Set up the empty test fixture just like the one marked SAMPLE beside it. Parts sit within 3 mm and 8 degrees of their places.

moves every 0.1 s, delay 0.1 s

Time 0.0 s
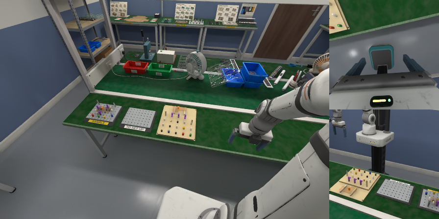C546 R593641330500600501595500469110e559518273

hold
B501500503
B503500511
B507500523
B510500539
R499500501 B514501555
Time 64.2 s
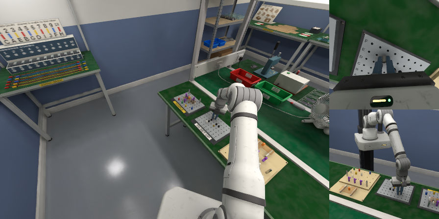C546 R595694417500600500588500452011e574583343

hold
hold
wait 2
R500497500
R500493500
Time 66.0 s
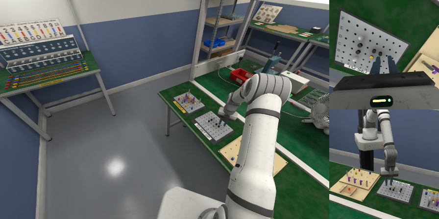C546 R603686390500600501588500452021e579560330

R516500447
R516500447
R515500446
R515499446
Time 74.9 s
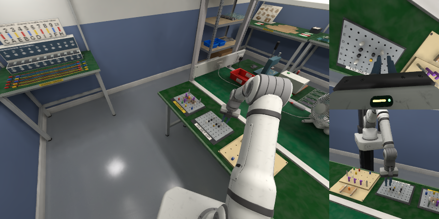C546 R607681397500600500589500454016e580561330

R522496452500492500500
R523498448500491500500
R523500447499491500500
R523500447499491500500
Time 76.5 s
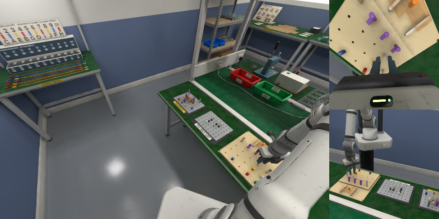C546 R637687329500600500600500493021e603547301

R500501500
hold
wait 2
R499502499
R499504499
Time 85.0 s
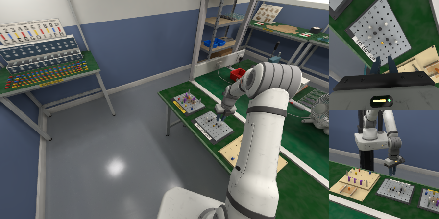C546 R595669388500600501600500502021e573547321

R525499450
R525499450
R525499450
R525500450
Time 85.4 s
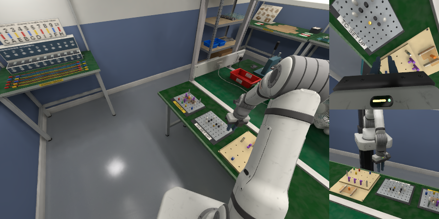C546 R605669368500600501600500502021e578540311

R525501450
R525501450
R525504450
R525508450
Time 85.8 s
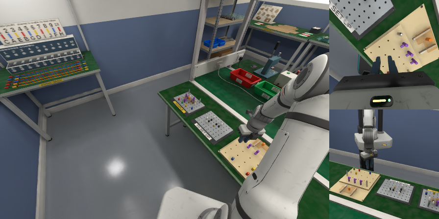C546 R615669347500600500600500502021e584536301

R525514450
R524518450
R524522451
R523523454
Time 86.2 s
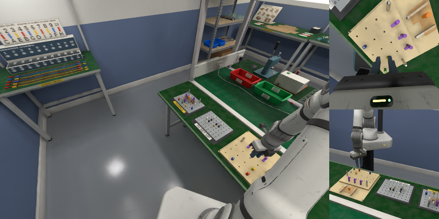C546 R624674330500600500600500502021e591536296

R519524461
R514522471
R508518483
R504514493
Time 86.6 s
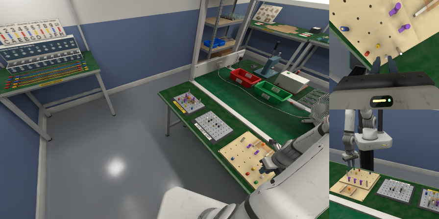C546 R632685313500600500600500502021e603541292

R501509498
R501504500
hold
hold
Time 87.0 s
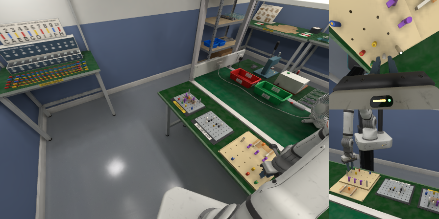C546 R633688312500600500600500502021e604543292

R500502500
R501504500
R501507499
R500510499
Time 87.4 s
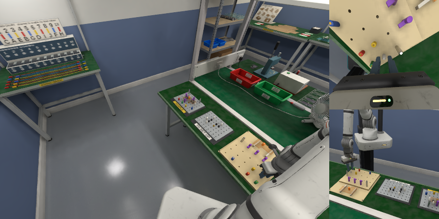C546 R633690312500600500600500501021e605544293

R500511500
R500510500
R500507500
R500504500
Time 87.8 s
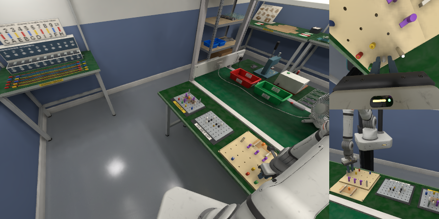C546 R633694312500600500600500502021e608547295

R500502500
hold
hold
R500500500500500500479
hold
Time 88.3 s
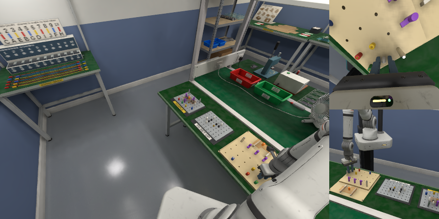C546 R633694312500600500600500501021e608548295

hold
hold
hold
hold
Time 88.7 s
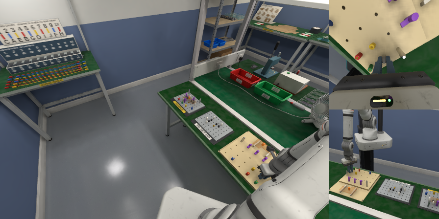C546 R633694312500600500600500502011e608548295

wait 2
R500497500
R500493500
R500488500
R499483502
R497480508
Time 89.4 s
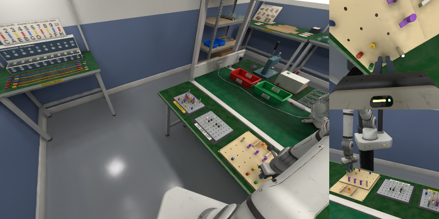C546 R633691312500600500600500501011e605544293

R494480516
R490482528
R486485539
R482490547
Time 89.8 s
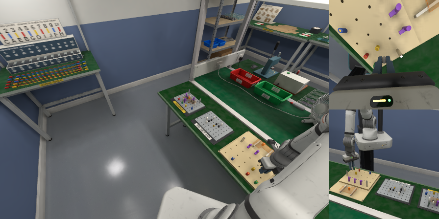C546 R630683320500600500600500501011e598540296

R480495551
R480499552
R480500552
R481500551
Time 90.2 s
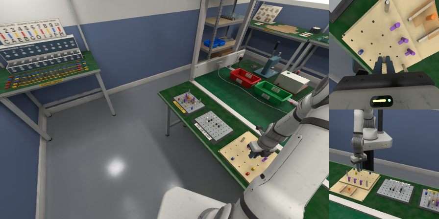C546 R622681340500600499600500502011e591543306

R480500551
R481500551
R481500552
R481501552
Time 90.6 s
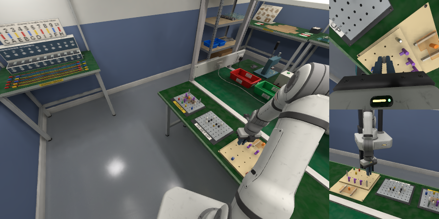C546 R614681361500600500600500502011e585548316

R480504552
R480507551
R481510548
R485513539
